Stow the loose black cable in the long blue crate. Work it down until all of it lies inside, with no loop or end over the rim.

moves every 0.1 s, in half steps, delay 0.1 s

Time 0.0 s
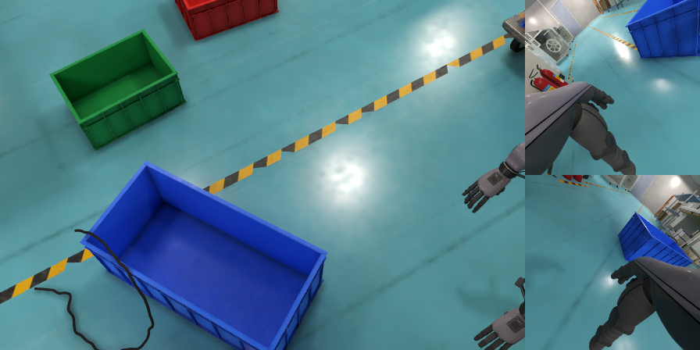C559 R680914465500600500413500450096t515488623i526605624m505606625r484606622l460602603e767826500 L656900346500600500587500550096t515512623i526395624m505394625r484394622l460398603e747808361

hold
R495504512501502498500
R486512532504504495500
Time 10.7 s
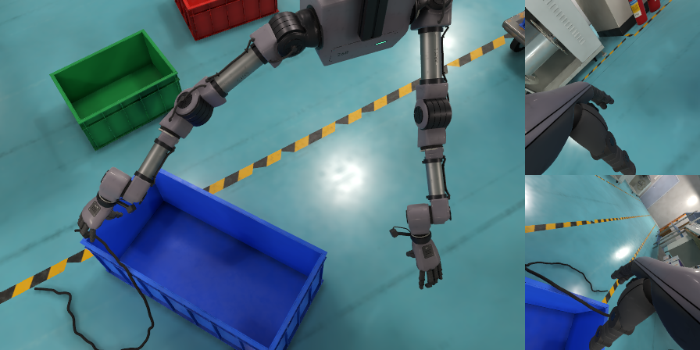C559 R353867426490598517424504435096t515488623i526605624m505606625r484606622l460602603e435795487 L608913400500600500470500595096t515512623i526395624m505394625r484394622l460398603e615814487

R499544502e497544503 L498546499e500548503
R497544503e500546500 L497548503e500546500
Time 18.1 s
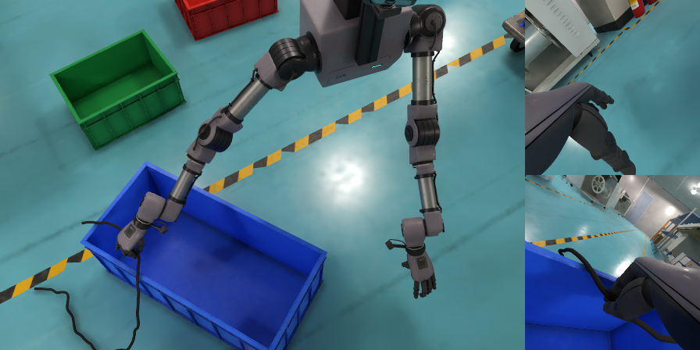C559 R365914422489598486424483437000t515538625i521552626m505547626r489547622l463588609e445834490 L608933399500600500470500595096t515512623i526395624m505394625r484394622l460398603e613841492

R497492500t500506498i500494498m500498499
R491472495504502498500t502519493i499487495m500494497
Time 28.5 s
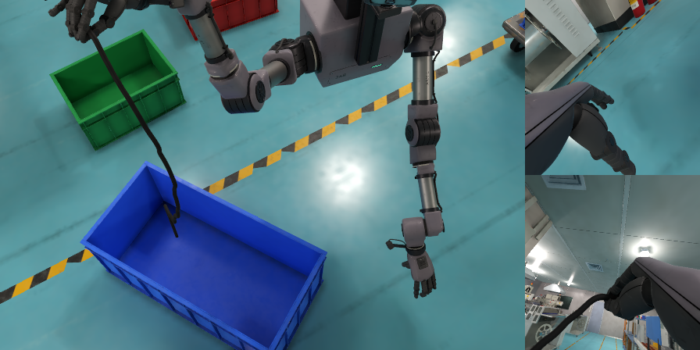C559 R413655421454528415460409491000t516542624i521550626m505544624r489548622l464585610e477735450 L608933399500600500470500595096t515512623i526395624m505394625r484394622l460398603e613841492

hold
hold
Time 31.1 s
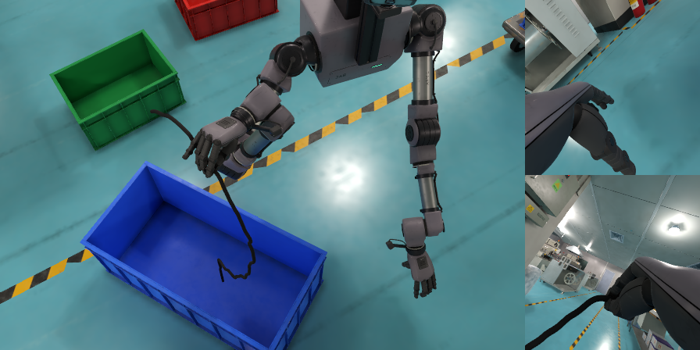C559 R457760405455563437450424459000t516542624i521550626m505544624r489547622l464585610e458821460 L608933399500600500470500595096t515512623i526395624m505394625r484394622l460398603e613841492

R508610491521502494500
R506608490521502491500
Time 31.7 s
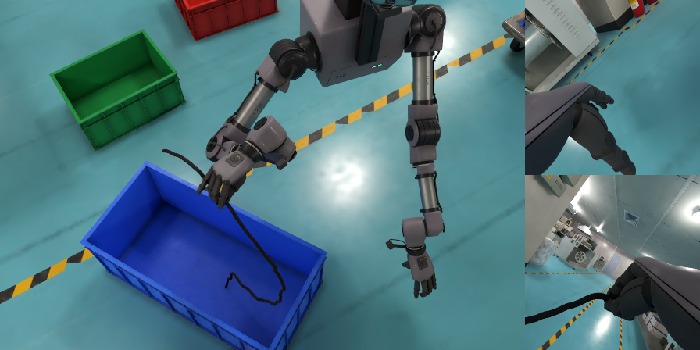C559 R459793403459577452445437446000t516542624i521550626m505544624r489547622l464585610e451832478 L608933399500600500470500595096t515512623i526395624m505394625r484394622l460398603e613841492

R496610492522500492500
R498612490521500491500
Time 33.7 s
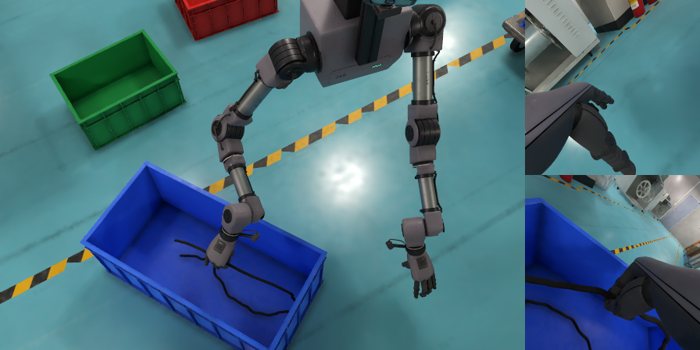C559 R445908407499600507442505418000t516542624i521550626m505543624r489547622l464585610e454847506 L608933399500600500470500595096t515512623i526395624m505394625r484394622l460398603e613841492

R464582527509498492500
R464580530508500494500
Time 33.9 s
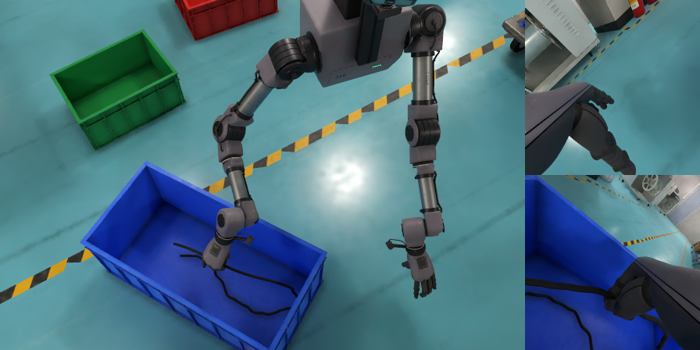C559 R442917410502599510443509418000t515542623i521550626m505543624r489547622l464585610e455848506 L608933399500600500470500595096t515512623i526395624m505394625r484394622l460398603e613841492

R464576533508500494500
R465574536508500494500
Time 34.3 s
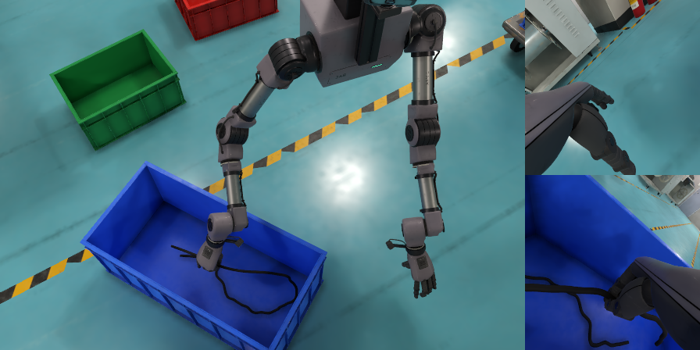C559 R434934417508598516444517419000t515542623i521550626m505544624r489548622l464585610e457850504 L608933399500600500470500595096t515512623i526395624m505394625r484394622l460398603e613841492

R472562542504500495500
R475560545504502495500
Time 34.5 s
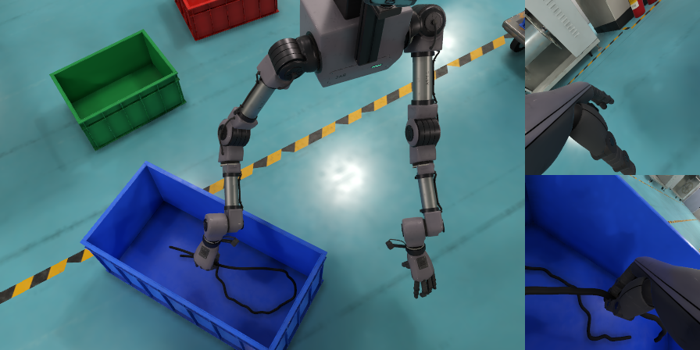C559 R431941422510598518445520419000t515543623i521550626m505544624r489548623l464585610e459851504 L608933399500600500470500595096t515512623i526395624m505394625r484394622l460398603e613841492

R474558546505502497500
R478552544
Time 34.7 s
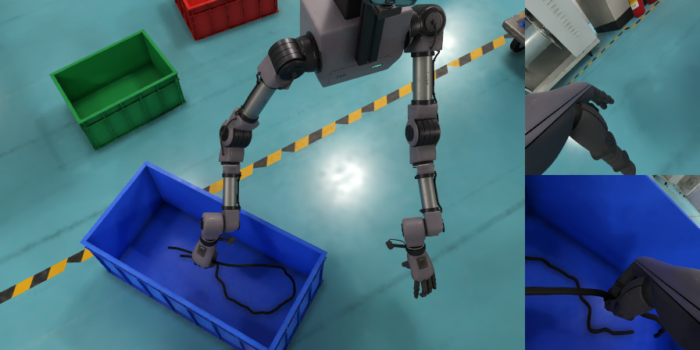C559 R429947427512598519445522420000t515543623i521550626m505544624r489548623l464585610e460851502 L608933399500600500470500595096t515512623i526395624m505394625r484394622l460398603e613841492

R483542538503502500500
R488530529
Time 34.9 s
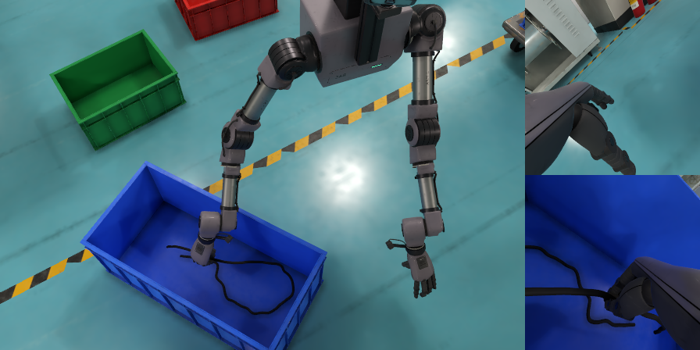C559 R426953432513597520445524420000t515543623i521550626m505545624r489548623l464585610e462852502 L608933399500600500470500595096t515512623i526395624m505394625r484394622l460398603e613841492

R491516516
hold
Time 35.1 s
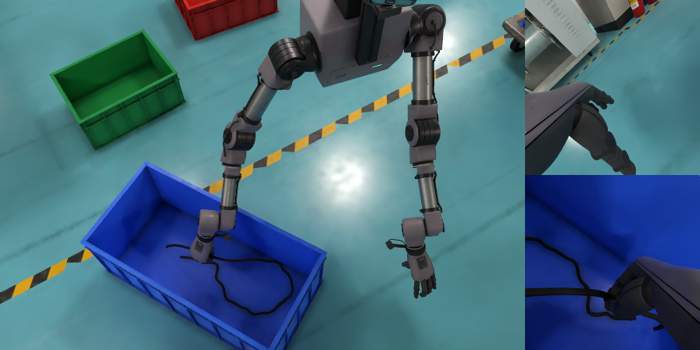C559 R425955435513597520445524420000t515543623i521550626m505545624r489548623l464585610e463852501 L608933400500600500470500595096t515512623i526395624m505394625r484394622l460398603e613841492

hold
hold
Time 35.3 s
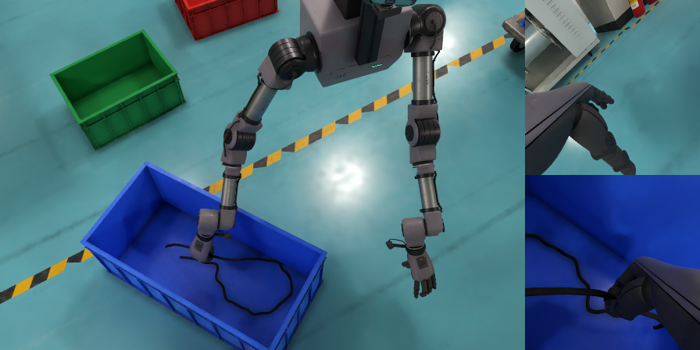C559 R425955435513597520445524420000t515543623i521550626m505545624r489548623l464585610e463852501 L608933400500600500470500595096t515512623i526395624m505394625r484394622l460398603e613841492

hold
hold
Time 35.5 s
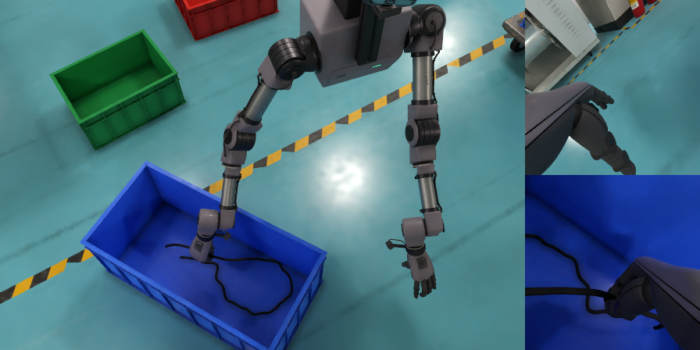C559 R425955435513597520445524420000t515543623i521550626m505545624r489548623l464585610e463852501 L608933399500600500470500595096t515512623i526395624m505394625r484394622l460398603e613841492

Rt503525488i499485493m500498498r500503500l499502499
Rt501500499i501508501m500519504r498518502l499504499
Rt500470502i503533502m500539503r497535501l498507498
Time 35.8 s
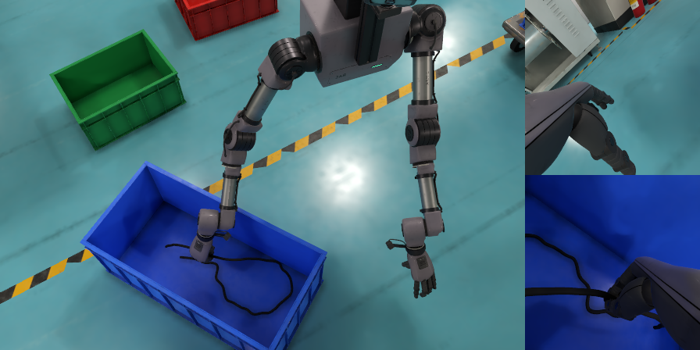C559 R425955435513597520445524420000t515543623i521551626m505546624r489551623l464585610e463852501 L608933399500600500470500595096t515512623i526395624m505394625r484394622l460398603e613841492

Rt499461502i504540500m500546501r497534499
Rt501455499i503529499m500529498r498525497l499505498
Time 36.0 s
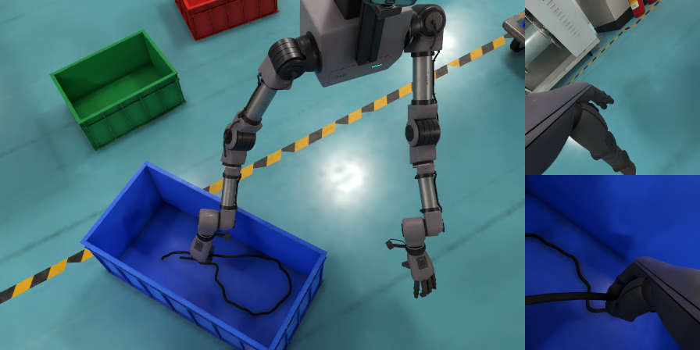C559 R425955435513597520445524420027t515529625i522569628m505572628r487574625l463589609e463852501 L608933399500600500470500595096t515512623i526395624m505394625r484394622l460398603e613841492

Rt502468496i502515498m500513498
Rt503478495m500503499r499511497l499503499
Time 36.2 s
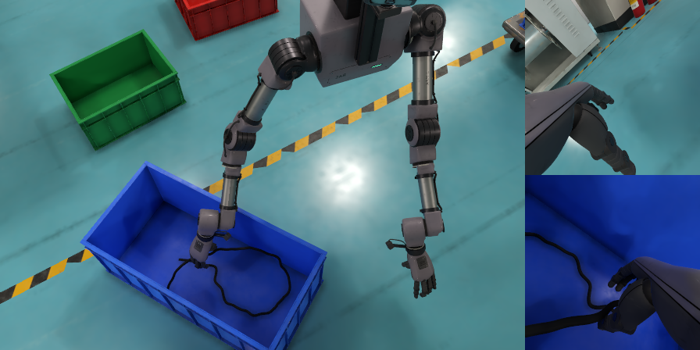C559 R425955435513597520444524420073t514502625i524589626m505591626r486589623l463591608e463852501 L608933399500600500470500595096t515512623i526395624m505394625r484394622l460398603e613841492

Rl499502499
Rt500500501i500502499r500503499l500501500
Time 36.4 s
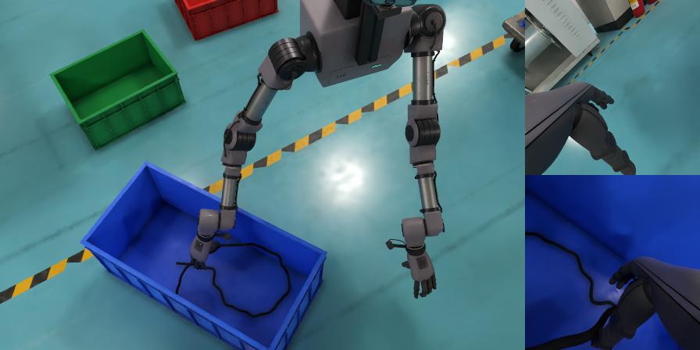C559 R425955435512597520444524420089t516488621i525592626m505593626r485594621l463592608e463852501 L608933399500600500470500595096t515512623i526395624m505394625r484394622l460398603e613841492

Rt499514504i500499500m500498500r501494501l501497501
Rt499511503i500501499m500500499r500497501l500501500
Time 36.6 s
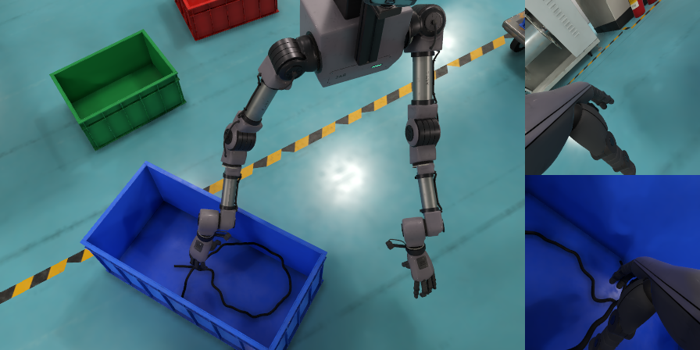C559 R425955435512597520444524420087t516491623i525593625m505593626r485595621l463591608e463852501 L608933399500600500470500595096t515512623i526395624m505394625r484394622l460398603e613841492

Rt499508502i500499500r500497501l500499500
Rt500509501i500496500m500499500r500501500l500502499
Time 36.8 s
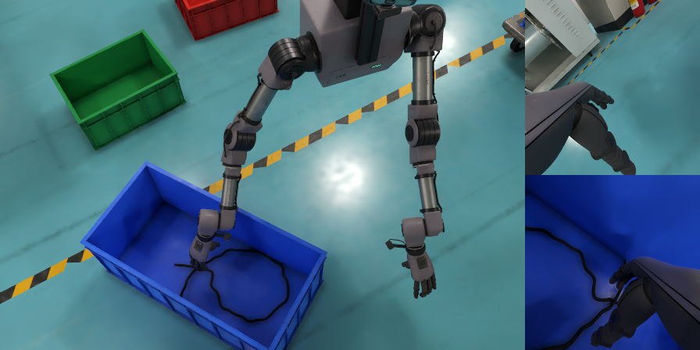C559 R425955435512597520444524420080t515498624i525593625m505592625r485592621l463592608e463852501 L608933399500600500470500595096t515512623i526395624m505394625r484394622l460398603e613841492

Rt500502500i500501500m500501500
Ri500502500r500501500
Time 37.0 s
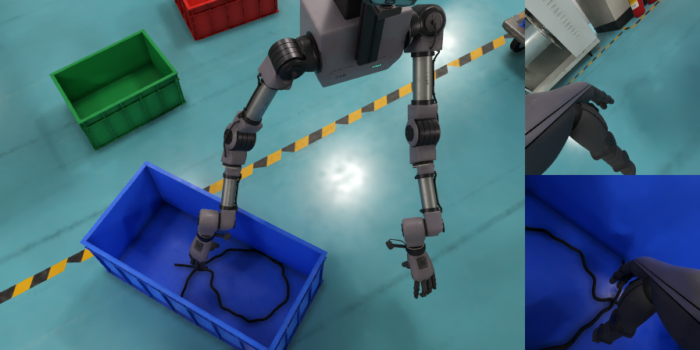C559 R425955435513597520444524420075t515502625i524590625m505592625r485593622l463592608e463852501 L608933399500600500470500595096t515512623i526395624m505394625r484394622l460398603e613841492

hold
R495488496503500500500
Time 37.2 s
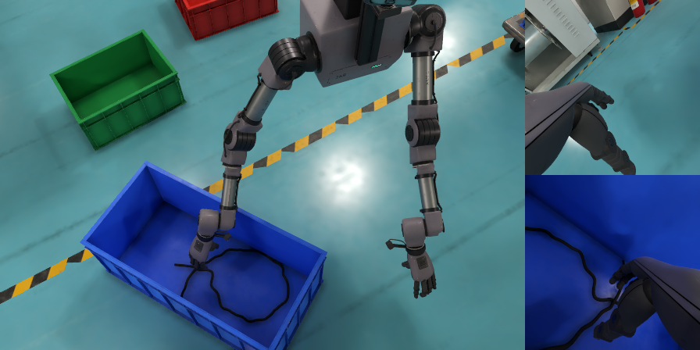C559 R425955435513597520444524420077t515501625i525593625m505593625r485593621l462593607e463852501 L608933399500600500470500595096t515512623i526395624m505394625r484394622l460398603e613841492

R486468488
R477440481503502500500
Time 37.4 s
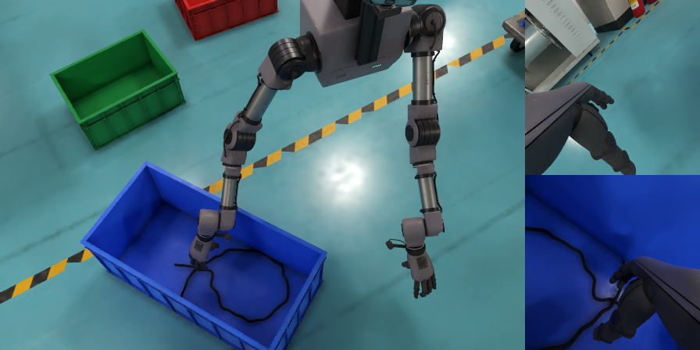C559 R425954434513597521444525421078t515500624i525593625m505593625r485593622l462593607e461851502 L608933399500600500470500595096t515512623i526395624m505394625r484394622l460398603e613841492

R475416477506502500500
R482400475508500499500
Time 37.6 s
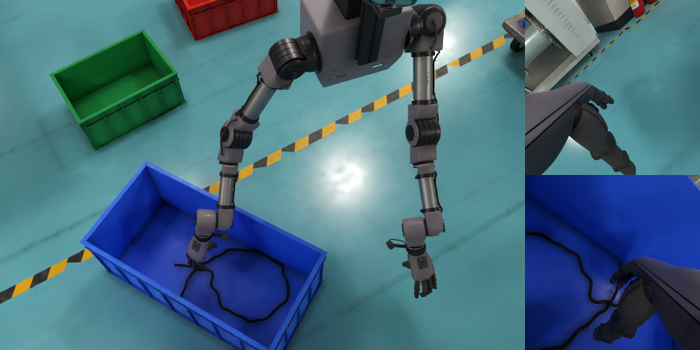C559 R422947432513597522444526422078t515500624i525593625m505593625r485593622l462593607e455848504 L608933399500600500470500595096t515512623i526395624m505394625r484394622l460398603e613841492

R491392474510500501500
R501394474512500502500
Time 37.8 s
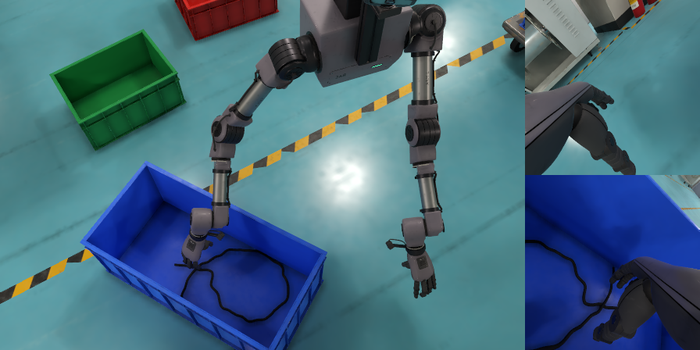C559 R420935429512596525444528422078t515500624i525593625m505593625r485593622l462593607e448842506 L608933399500600500470500595096t515512623i526395624m505394625r484394622l460398603e613841492

R509390474512500502500
R516388474510502503500
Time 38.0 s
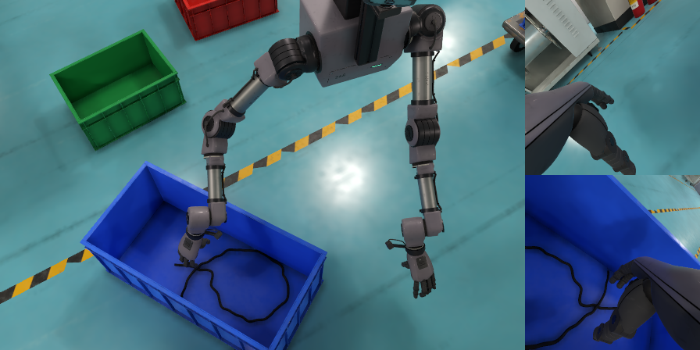C559 R421921426511595530443531424078t515500624i525593625m505593625r485593622l462593607e441836506 L608933399500600500470500595096t515512623i526395624m505394625r484394622l460398603e613841492

R519392474509502505500
R523394472509500505500
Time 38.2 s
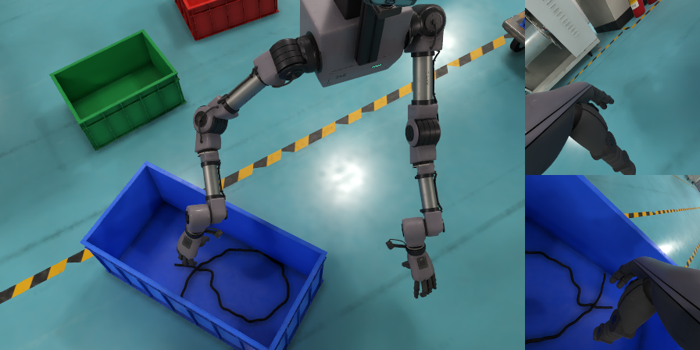C559 R423910424509594533442532425079t515500624i525593625m505593625r485593622l462593607e436829505 L608933399500600500470500595096t515512623i526395624m505394625r484394622l460398603e613841491

R529394472509500505500
R532402475508502506500
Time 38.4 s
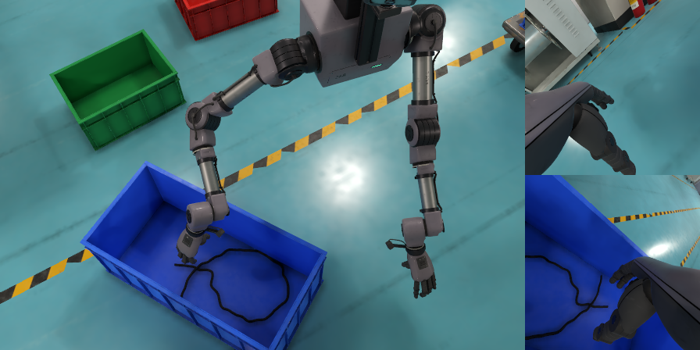C559 R426898421507593535441532426079t515500624i525593625m505593625r485593622l462593607e432822502 L608933399500600500470500595096t515512623i526395624m505394625r484394622l460398603e613841492

R531414479505502507500
R529430485503500505500
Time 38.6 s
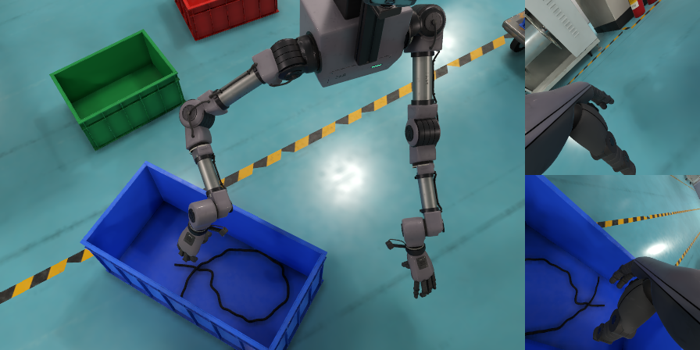C559 R429891419505593537440532427079t515500624i525593625m505593625r485593622l462593607e430816499 L608933399500600500470500595096t515512623i526395624m505394625r484394622l460398603e613841492

R522450492505500504500
R514468496
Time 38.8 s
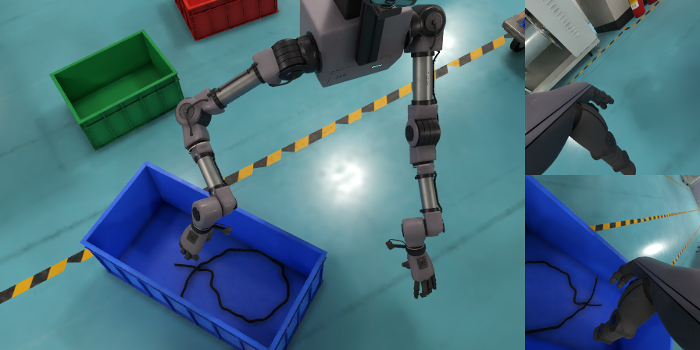C559 R431884418503593537439532427079t515500624i525593625m505593625r485593622l462593607e429813498 L608933399500600500470500595096t515512623i526395624m505394625r484394622l460398603e613841492

hold
hold
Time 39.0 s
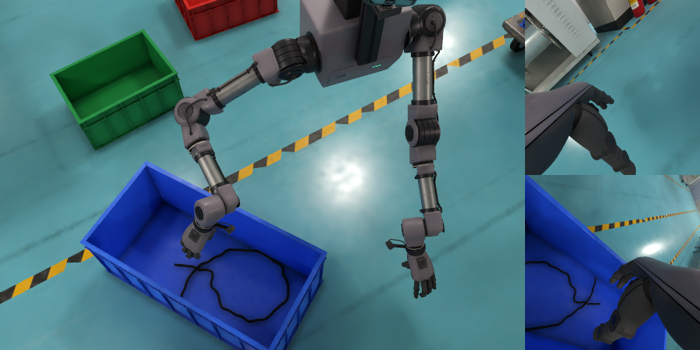C559 R433882418503592538439532428079t515500624i525593625m505593625r485593622l462593607e429812497 L608933399500600500470500595096t515512623i526395624m505394625r484394622l460398603e613841492

R500500500
hold
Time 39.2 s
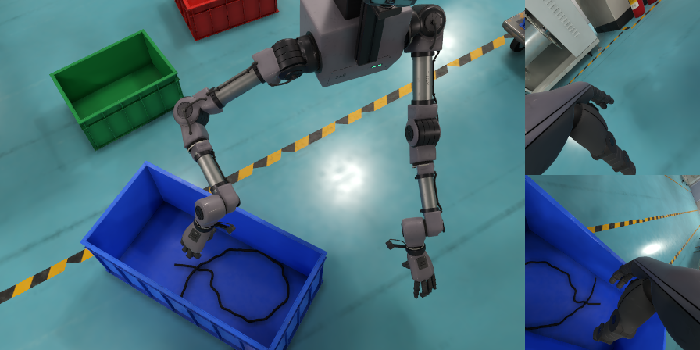C559 R432882418503592538439532428079t515500624i525593625m505593625r485593622l462593607e429812497 L608933399500600500470500595096t515512623i526395624m505394625r484394622l460398603e613841492

hold
hold
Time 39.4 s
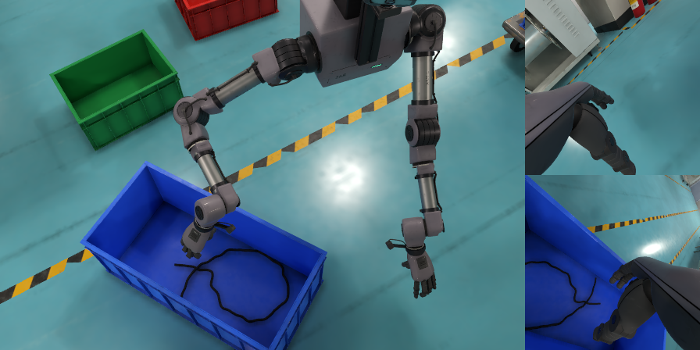C559 R433881418503592538439532428079t515500624i525593625m505593625r485593622l462593607e429812497 L608933399500600500470500595096t515512623i526395624m505394625r484394622l460398603e613841492

hold
hold
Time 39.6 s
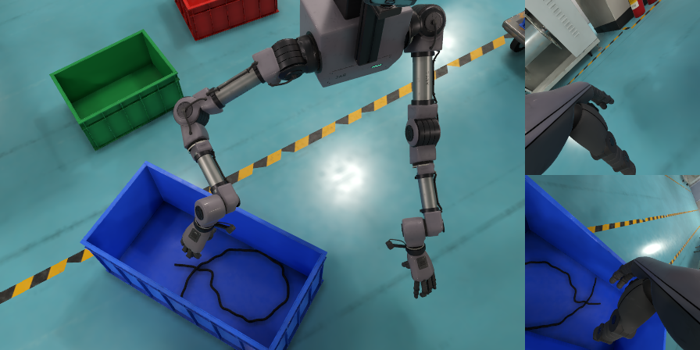C559 R433881417503592538439532428079t515500624i525593625m505593625r485593622l462593607e429812497 L608933399500600500470500595096t515512623i526395624m505394625r484394622l460398603e613841492

hold
hold
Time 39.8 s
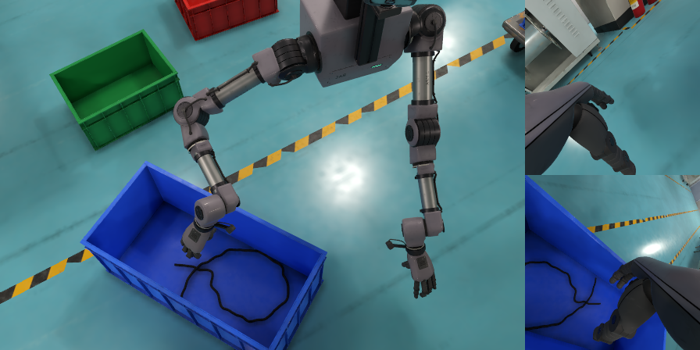C559 R433881417503592538439532428079t515500624i525593625m505593625r485593622l462593607e429812497 L608933399500600500470500595096t515512623i526395624m505394625r484394622l460398603e613841492

done
